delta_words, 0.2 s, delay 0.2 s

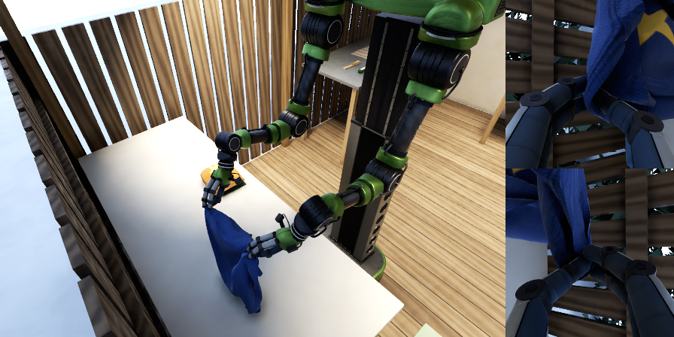R -198 805 728, -40 34 -85, -23 -94 -27, 0, tips 0 -6 145, 12 2 147, -12 6 147. L -44 806 527, -92 34 -18, 32 94 15, 0, tips 0 7 146, 12 -6 148, -12 -5 147. Base. Camera 1134, -4 66 75, 100 5 0

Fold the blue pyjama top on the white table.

R right 18 down 59 away 14 tipaway 5 cw 2 tipright 2t500525485i500480489m500480489 L right 18 down 59 away 15 tipaway 1 ccw 2 tipright 5t500474485i500522488m500521489 B500500500
